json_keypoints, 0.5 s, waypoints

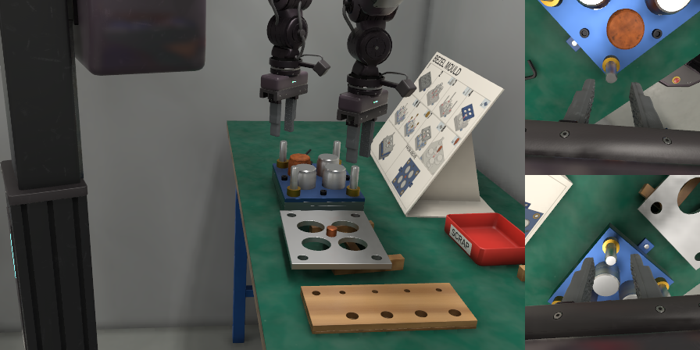R 462 -62 126, 0 -1 -100, -90 -43 0, 40. L 400 139 126, 0 0 -100, -90 -43 0, 40. Base. Camera -191 -940 488, 42 83 -36, 90 -44 4
{"right": {"points": [462.0, -61.4, 246.2, 489.2, -49.2, 126.1, 434.5, -74.9, 126.3]}, "left": {"points": [400.8, 138.6, 246.5, 373.5, 125.7, 126.6, 427.5, 151.3, 126.4]}, "base": [0.0, 0.0, 0.000]}

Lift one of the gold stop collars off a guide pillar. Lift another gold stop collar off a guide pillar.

{"right": {"points": [472.8, -80.9, 171.5, 490.2, -47.0, 53.8, 435.2, -72.0, 54.0]}, "left": {"points": [394.9, 159.6, 172.2, 377.5, 125.1, 54.7, 431.7, 150.3, 54.5]}, "base": [-0.1, -0.1, 0.000]}
